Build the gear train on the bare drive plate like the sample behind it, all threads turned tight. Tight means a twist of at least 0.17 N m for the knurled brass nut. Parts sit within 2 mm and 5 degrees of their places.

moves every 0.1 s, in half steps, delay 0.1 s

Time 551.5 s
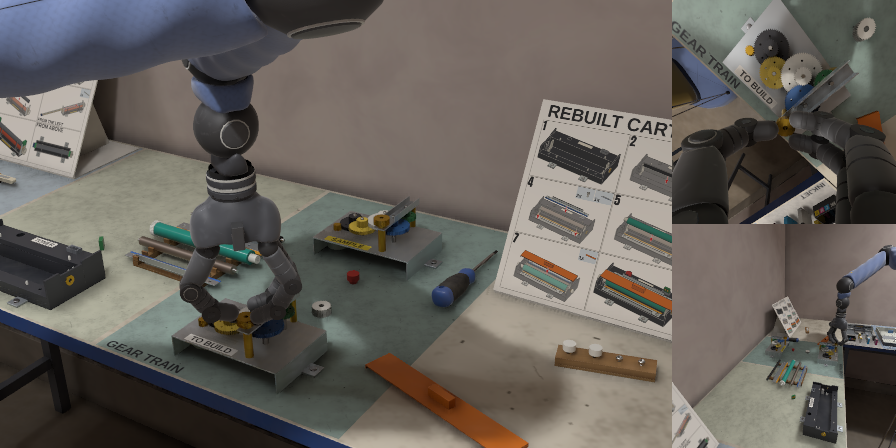C526 R464662512500600500599500517012t500482659i515515661m485517661e492530419

R494500499500502500500i500494499
Ri500494499
R494500499500510500500t500501500i500498499m500499499
R494500497500542500500t500505498i500496497m500496498
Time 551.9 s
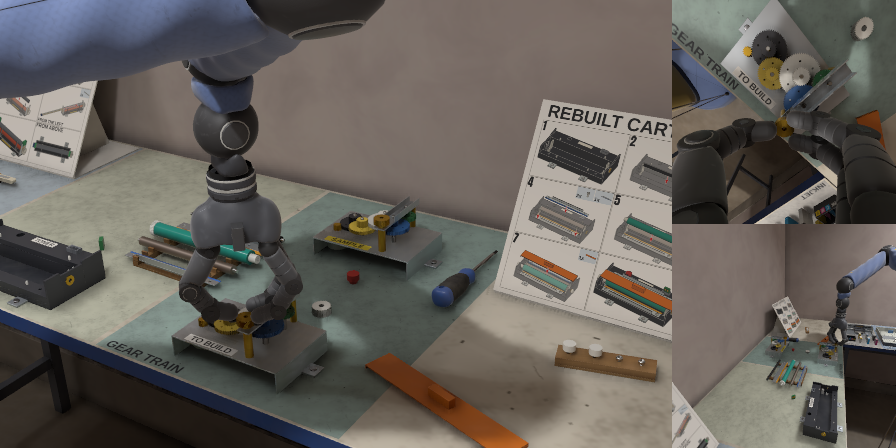C526 R465662512500600500599500515012t500480658i515512661m485517660e492530419

R494498497500576500500t500508497i500494496m500493497e501508494
R496498498500594500500t500509496i500492496m500491496
R494498497500598500500i500492495e501510494
R494498497500596500500t500509495m500490495
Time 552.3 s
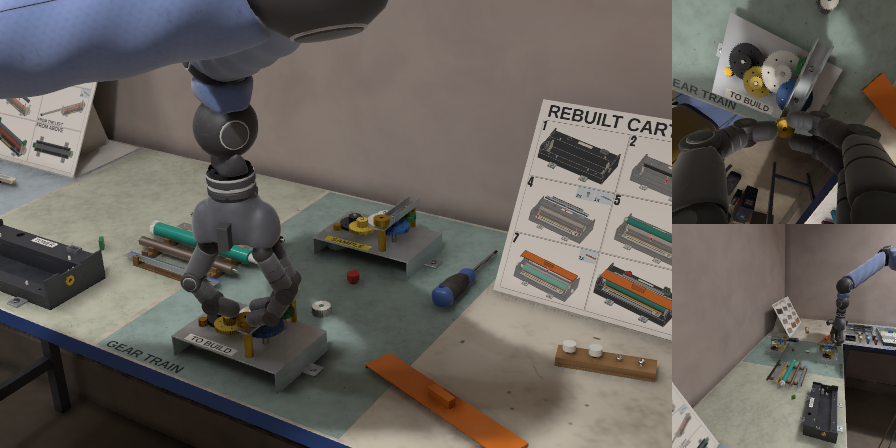C526 R465662512501600500597499477011t500481658i515512661m485517661e492531419

R494498497500596500500e499506492
R492498497500598500500
R492498497500596500500e501510490
R492498497500598500500e501508490
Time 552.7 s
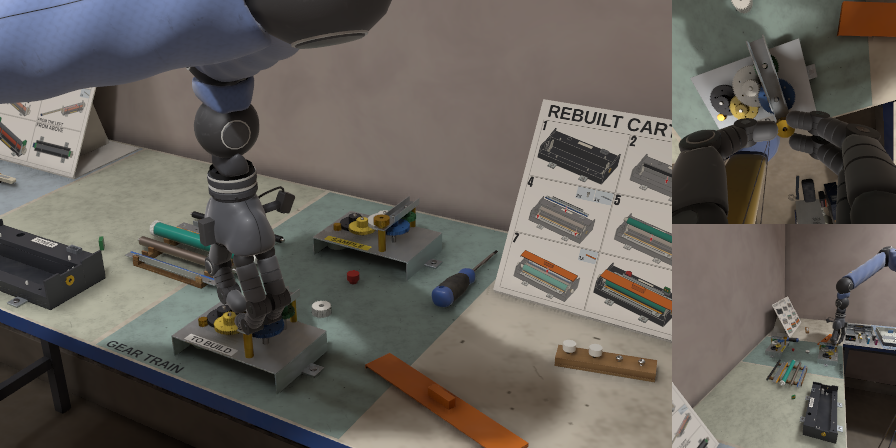C526 R465662512501600500550499413011t500481658i515512661m485517661e492532419

R490498497500598500500e501510490
R490498499500596500500e501510490
R490498499500596500500e501508492
R490498499500598500500e501512492
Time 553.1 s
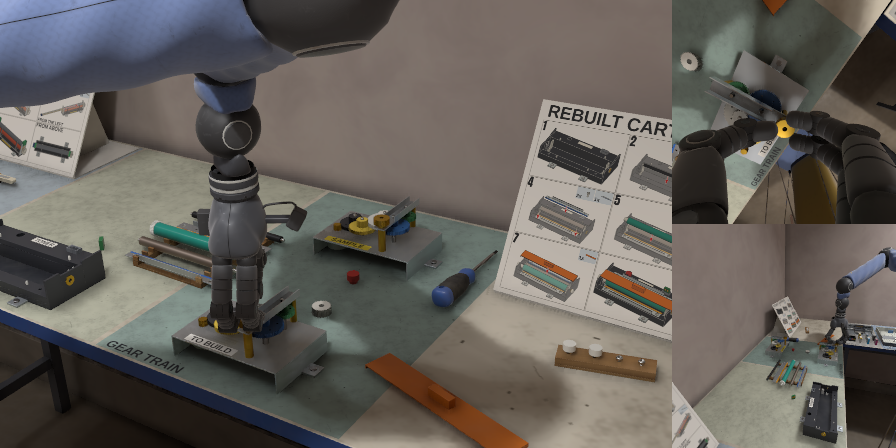C526 R465662512500600500479500402011t500481659i515512661m485517661e492533418

R490498501500596500500e503514492
R490498501500596500500e501508494
R490498503500596500500e500508496
R490498503500596500500e500510496
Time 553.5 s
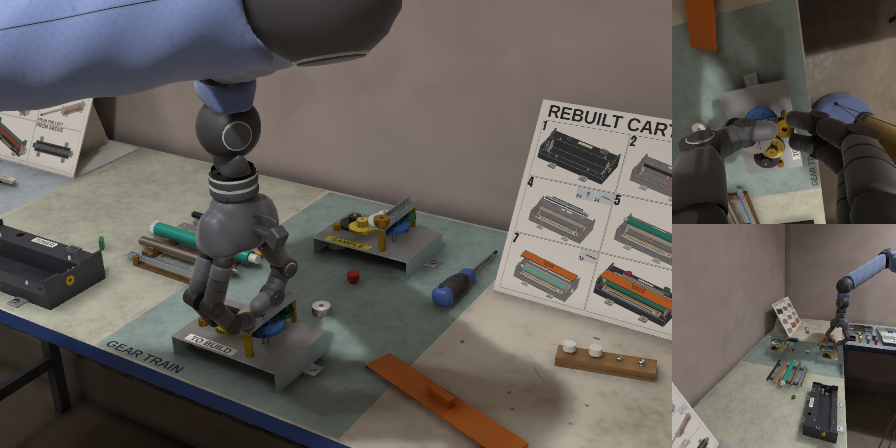C526 R465662512500600500425500434011t500481659i515511661m485517661e492534418

R491498505500596500500e502510496
R491498505500598500500e502510496
R491498505500598500500e503512494
R493498505500596500500e501508494
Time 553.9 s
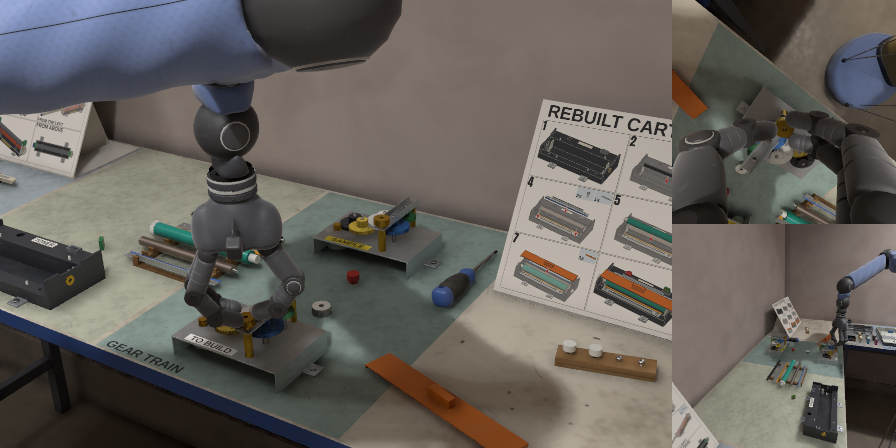C526 R465662511501600500400501510011t500481659i515511661m485517660e493535417

R493498505500596500500
R493496505502596500500e499508492
R495496506502596500500
R496498504502596502500
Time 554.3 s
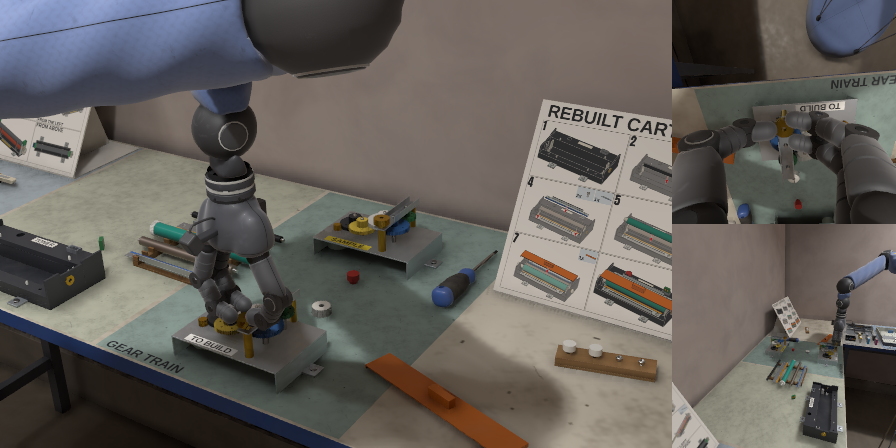C526 R465662511501600499426501567011t500480659i515511661m485516660e493536417

R496496504500598502500e501510492
R496496504500596500500
R496498504500596500500e501508492
R498496504502596500500
